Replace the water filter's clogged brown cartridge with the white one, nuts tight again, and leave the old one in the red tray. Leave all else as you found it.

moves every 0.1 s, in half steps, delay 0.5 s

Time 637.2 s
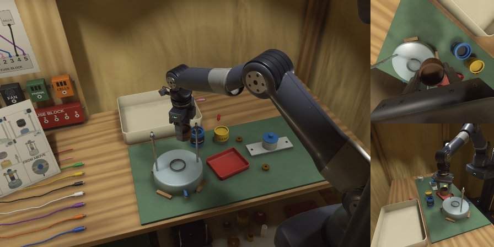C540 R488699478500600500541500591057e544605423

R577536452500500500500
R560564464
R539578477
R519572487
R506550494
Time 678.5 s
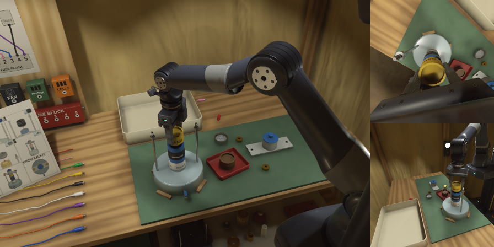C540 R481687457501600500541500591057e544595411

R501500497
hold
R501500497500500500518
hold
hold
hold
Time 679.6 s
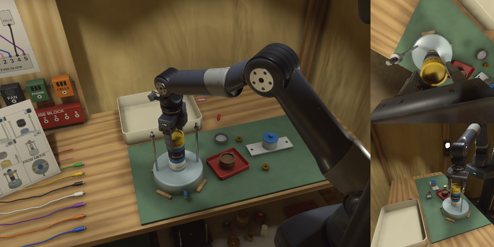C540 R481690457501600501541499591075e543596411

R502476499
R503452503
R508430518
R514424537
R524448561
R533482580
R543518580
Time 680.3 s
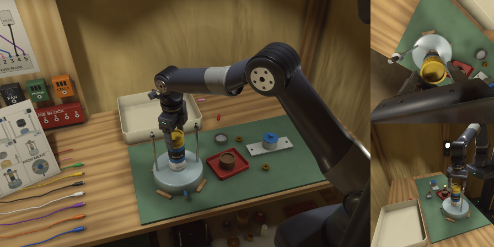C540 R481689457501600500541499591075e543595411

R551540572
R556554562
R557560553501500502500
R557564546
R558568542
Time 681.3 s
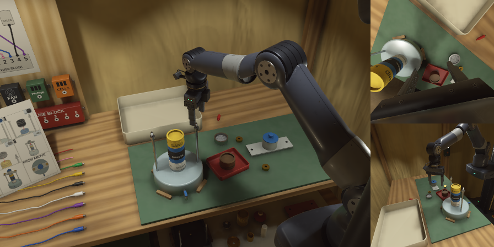C540 R501692489500600500540500591075e552602427

R550570532
R537560524
R524544515
R513522506
hold
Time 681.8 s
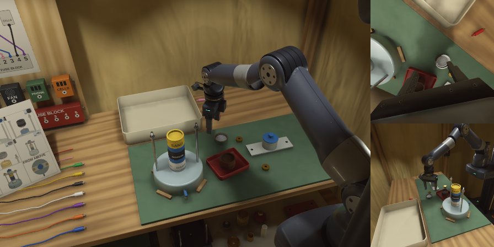C540 R515710499500600500540500591075e556611436

R502498499
hold
R502500499
R501518497
R501536497
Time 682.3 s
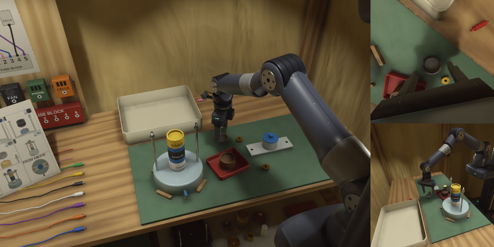C540 R523725505500600500540500591075e559619443

R501542497
R499532498
R501518497
hold
R502498499
hold
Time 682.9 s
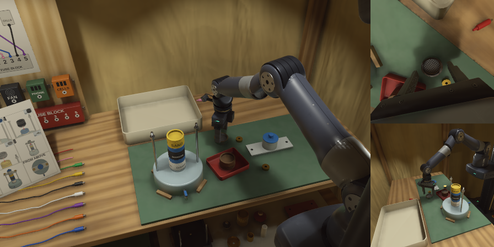C540 R523729505500600500541500591075e558622444

R502498499500500500474
hold
hold
hold
hold
hold
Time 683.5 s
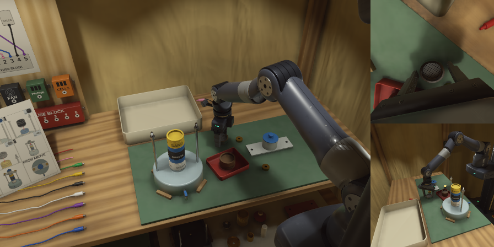C540 R523734505500600500541500591075e558625445

hold
R501498497500500500490
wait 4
R502478499
R499454496
R489428491
R479412482
R466404473
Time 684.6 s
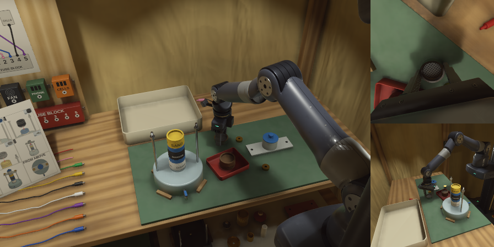C540 R523734505500600500541500591057e558625445

R458408468
R448414462
R445416459
R441420454
R438424451
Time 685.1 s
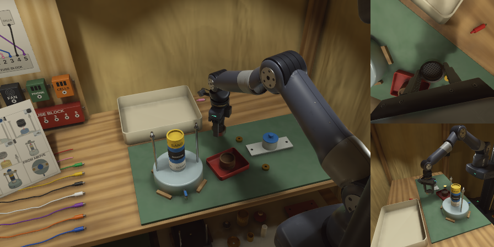C540 R519717502500600500540500591057e558616440

R438428447
R441432442
R442440433
R443448424
R449458416
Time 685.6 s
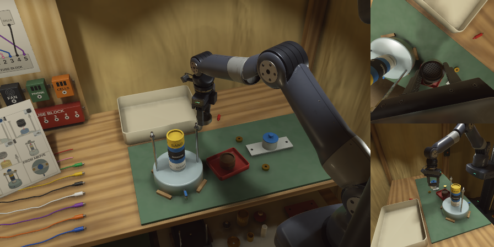C540 R504694491500600500541500591057e554604430

R456468411
R469482426
R482492445
R493496471
hold
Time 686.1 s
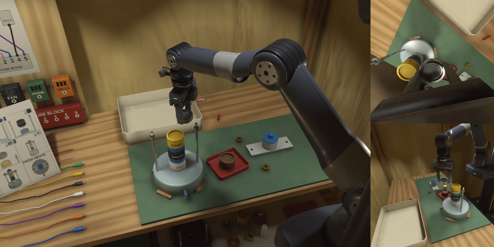C540 R487678473500600501541500591057e548597418

hold
hold
R504518499
R503534497
R501530497
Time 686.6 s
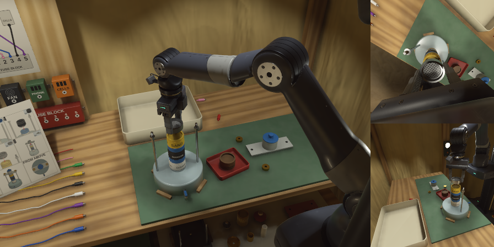C540 R481675458500600500541500591057e546592409

R502518499
R504516499
R503514497
R501508497
hold
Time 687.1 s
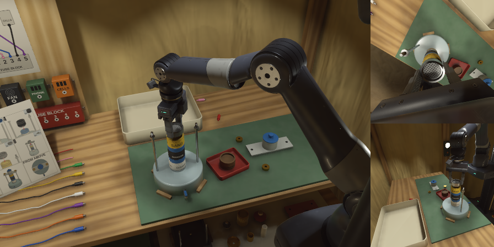C540 R481680458500600500541500591057e546593410

hold
R502498499
hold
hold
hold
R504498499500500500518
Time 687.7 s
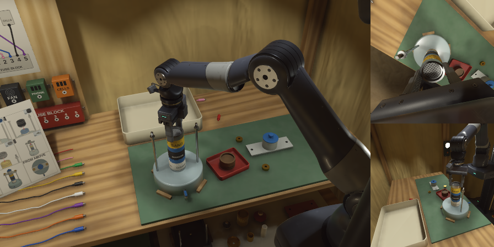C540 R481683458500600500541500591057e545594410

hold
hold
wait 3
R504476499500494500503
R511452503500488500500
R540442512500480500500
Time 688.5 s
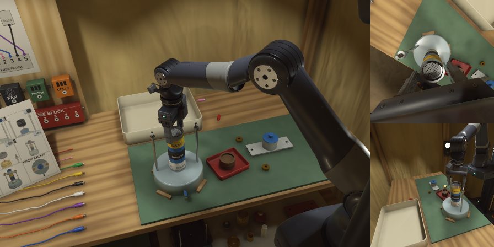C540 R481683458500600500541500591075e545594410

R569448524500474500500
R590474531500474500500
R595500534500478500500
R598518535500482500500
R598530535500484500500
R597536533500486500500
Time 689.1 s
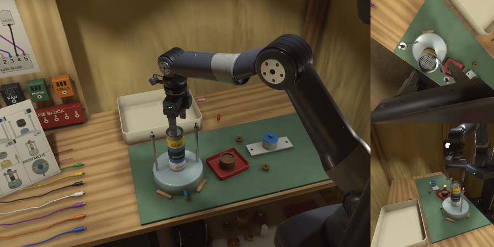C540 R486674460500600500529500596078e548590409

R595538534502488499500
R593542535502488499500
R591544533500490500500
R591546533500492500500
R590546531502492499500
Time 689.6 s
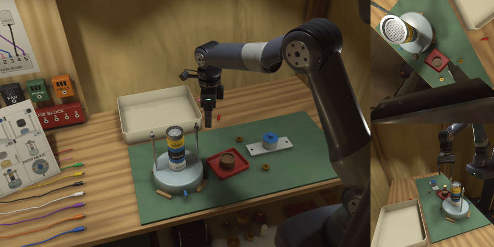C540 R512677470500600500511500599078e562583411

R590548531501490497500
R590546531499490498500
R589548534500488500500
R590548531502488499500
R588550530502486499500
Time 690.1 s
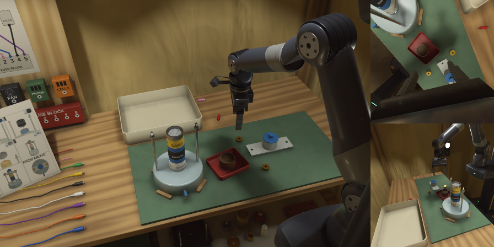C540 R537690480499600500501500600078e571583418

R581550528500482500500
R563544524500480500500
R543534515502482499500
R521518506502488499500
hold
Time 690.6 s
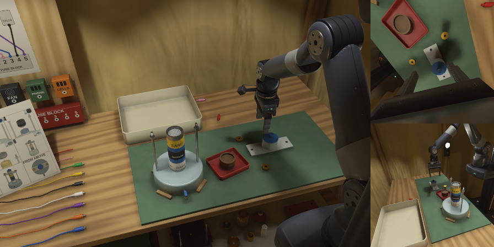C540 R562703489500600500490500599078e580587428

hold
hold
hold
hold
R499498498
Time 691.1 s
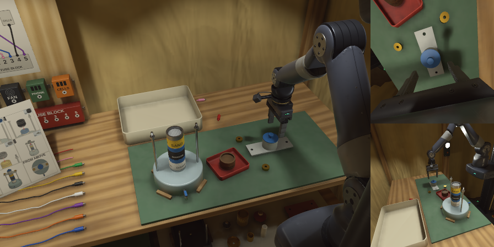C540 R574713494499600500475500597078e586594435

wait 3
R501526497
R501558497
R500578500
R500584500
R501572497
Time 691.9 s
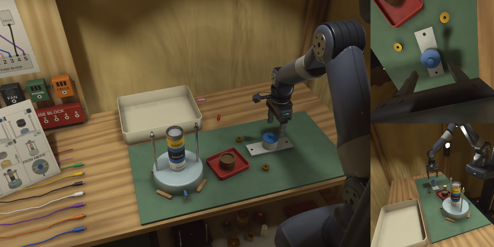C540 R573713494500600500475500597078e586594435

R501548497
R502522499
hold
hold
hold
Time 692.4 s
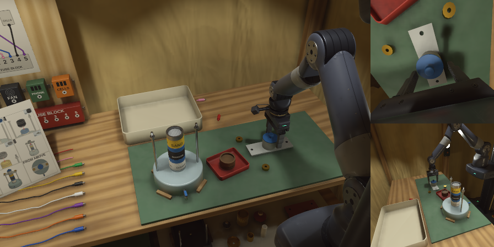C540 R573728494500600500475500597078e585603443

R501500497500500500472
hold
hold
hold
hold
hold
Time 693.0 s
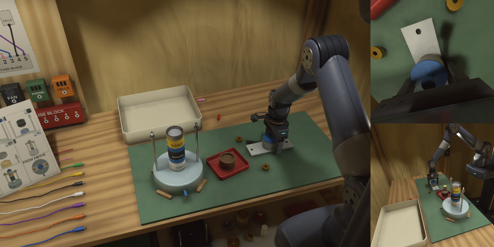C540 R574735494500600500475500597078e584607445

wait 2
R491476497
R479454494
R460436492
R442428490
R431424489
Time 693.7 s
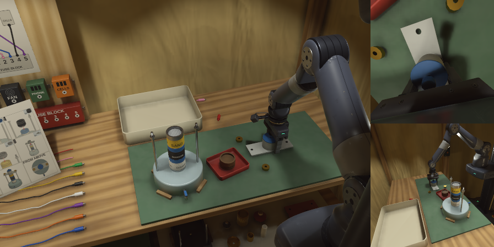C540 R574735494500600500475500597060e584608445

R427426488
R426428486
R426426486
R427426488
R426428486
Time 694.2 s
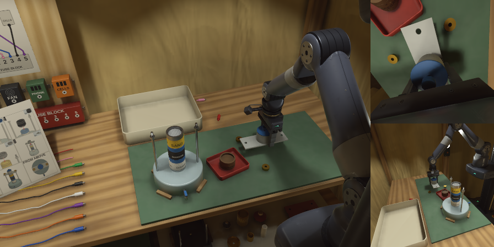C540 R567725493500600500475500597060e580600439

R426430486
R425430485
R425432483
R424434481
R422436475
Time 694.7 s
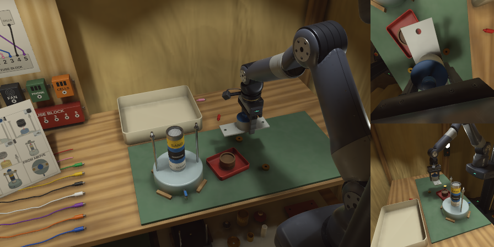C540 R544703489500600500475500597060e572591429

R421438471
R421444465
R421452459
R422464448
R425476438
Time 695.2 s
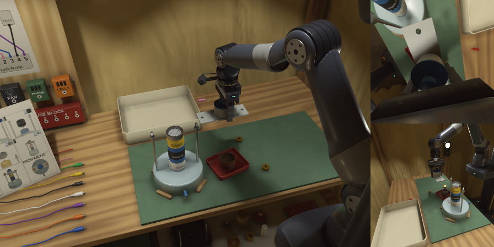C540 R523684485500600500475500597060e565588421

R429490431
R436502428
R452514442
R470518461
R487512481
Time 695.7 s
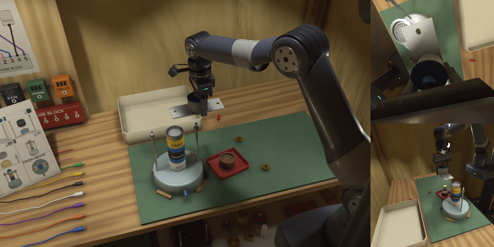C540 R503671476500600500475500597060e557588415

hold
R502498499
hold
hold
hold
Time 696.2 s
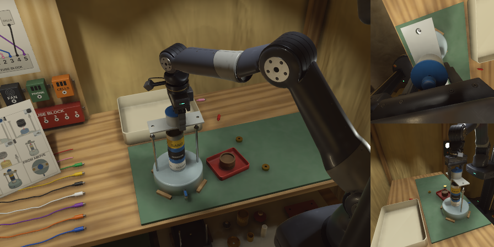C540 R485673458500600500475500597060e549589408

hold
R504496499
hold
R504498499
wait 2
R502500499
R503504501
R503506501
R503508501
R501508502
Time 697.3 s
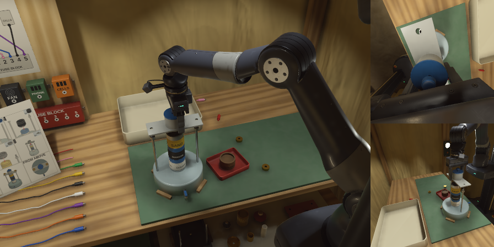C540 R485673458500600500475500597060e549589408

R500510500
R502508499
R502508499
R504508499
R503510497
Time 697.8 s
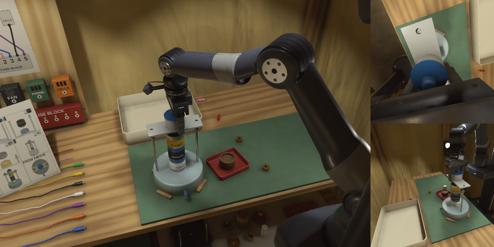C540 R485675458500600500475500597060e549589409

R504508499
R502508499
R502510499
R502512499
hold
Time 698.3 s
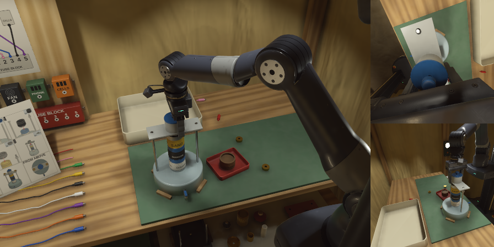C540 R484679458500600500475500597060e548591409

hold
R502494499
R502476499
R502460499
R504458499
R504472499
hold
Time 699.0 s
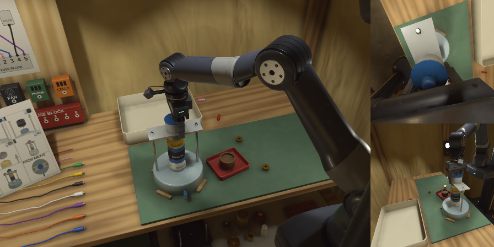C540 R484679458500600499475501597060e548591410

hold
R502498499
hold
R502502499
R502508499
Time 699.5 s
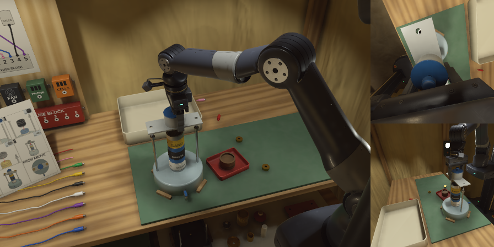C540 R484672458500600500475500597060e549589408

R504510499
R504508499
R502508499
R502510499
R501510497
R503508497
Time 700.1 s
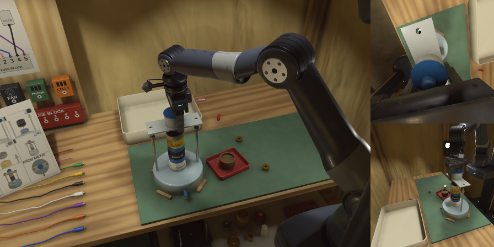C540 R484673459500600500475500597060e549589409

R504508499
R502508499
R502508499
R502508499
R504510499
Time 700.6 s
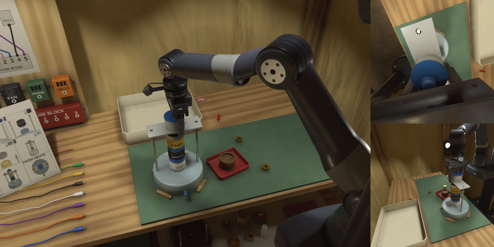C540 R484677458500600500475500597060e548590409

R504510499
hold
hold
R501500497500500500516
hold
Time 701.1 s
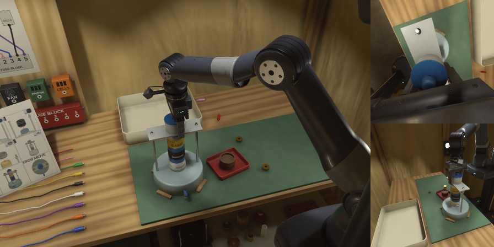C540 R484680459500600500475500597060e548591410

hold
hold
hold
hold
R504480499
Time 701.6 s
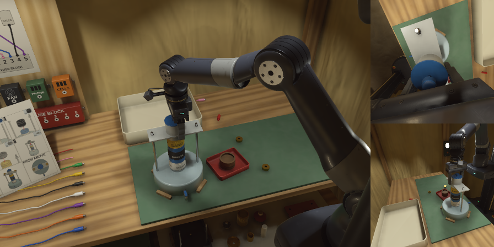C540 R484681459500600500475500597063e547591410

R508460499
R523452501500508500500
R545460502500518500500
R563480505500528500500
R575500505500534500500
R590518504500536500500
R601528505500534500500
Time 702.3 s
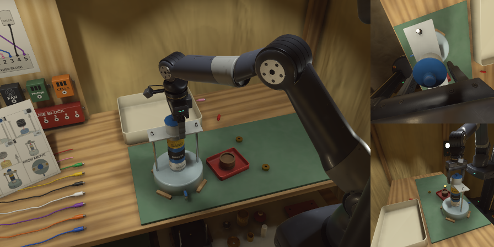C540 R485677459500600500475500597076e548590409

R603536506500532500500
R601542507500528500500
R599546505500526500500
R599550505500526500500
R599554505499528498500
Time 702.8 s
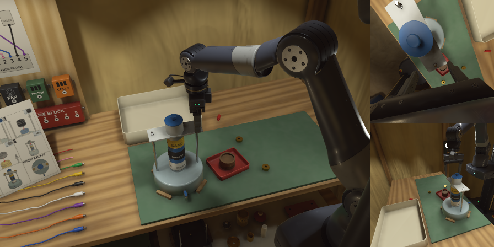C540 R502674460500600500502500600076e559581407

R594556505499530498500
R588562505502532499500
R583566504502534499500
R575572505500536500500
R563574505500538500500
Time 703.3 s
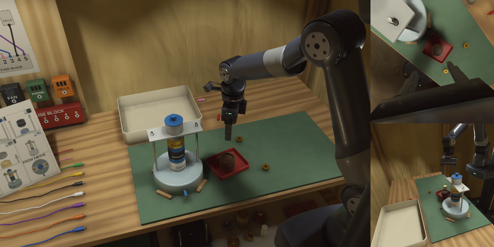C540 R529686462499600500529500596076e571577408

R549576503499538498500
R538574500499536498500
R523566501502532499500
R511552501502526499500
R504528499500514500500
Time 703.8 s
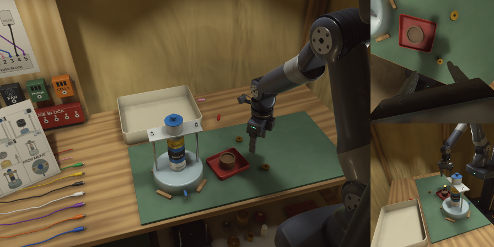C540 R551702464500600500554500584076e577580416

R502508499
hold
hold
R502522499500500500465
R502546499
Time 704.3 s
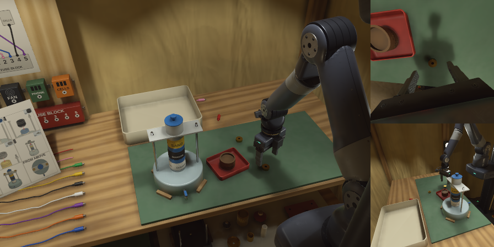C540 R561723465500600500580500560076e576589428

R502548499
R501538497
R501522497503500501500
hold
R502498499
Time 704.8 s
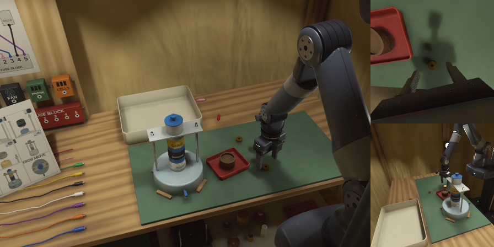C540 R562728465500600500581500559066e576592431

hold
hold
hold
hold
R499500498
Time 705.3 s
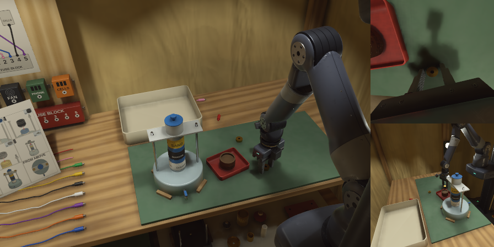C540 R562735465500600500581500559041e574598435

hold
hold
hold
R502498499500500500480
hold
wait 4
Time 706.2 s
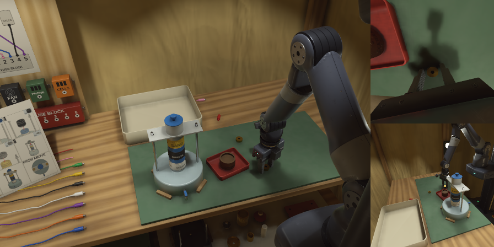C540 R561735465500600500581500559041e574598435

R501500497500500500494
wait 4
R499486498500490500500
R497474499500478500500
R494466500500470500500
R491466499500466500500
R484464497500464500500
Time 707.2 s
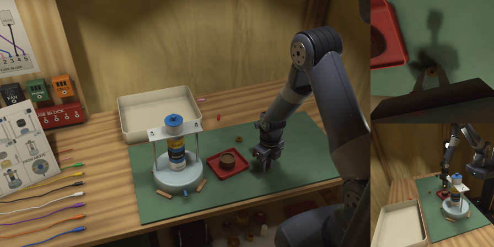C540 R561735465500600500581500559025e574598435

R478460497500462500500
R472456499500464500500
R468452498500464500500
R461448498500462500500
R455442498500462500500
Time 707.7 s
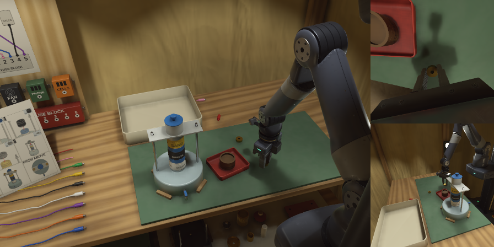C540 R560728465500600500564500576025e574593432

R449440498500464500500
R444436497500464500500
R440432497498464501500
R436428498499464503500
R430426498501464502500
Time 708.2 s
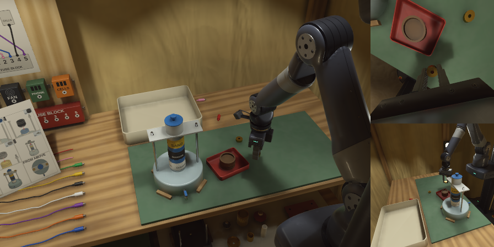C540 R551717465500600500537500593025e572586423

R427424497500464500500
R425424497500464500500
R427426497500464500500
R434434497500464500500
R440440497500464500500
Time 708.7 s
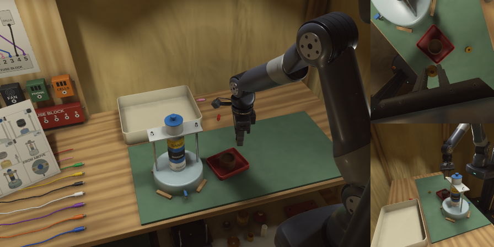C540 R533697464500600500499500600025e569580413

R446448497499462503500
R455454498499462503500
R460462499500464500500
R466470499500464500500
R474478498500464500500
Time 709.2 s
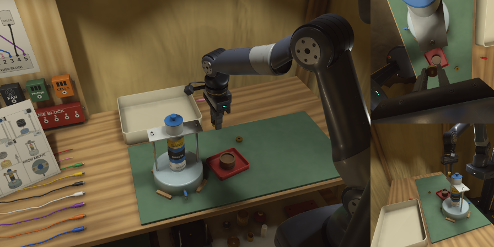C540 R513677463501600500465500594025e565579407

R482484497501464502500
R489492497501462502500
R494498500500466500500
R498500501500480500500
hold
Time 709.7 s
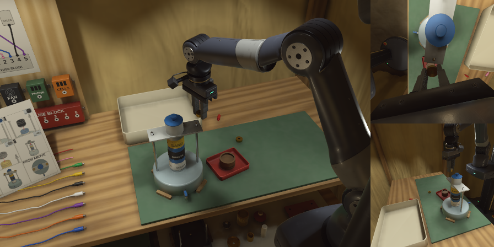C540 R502667462500600500437500578025e560581407

hold
hold
hold
R504498499500498500500
R506498498
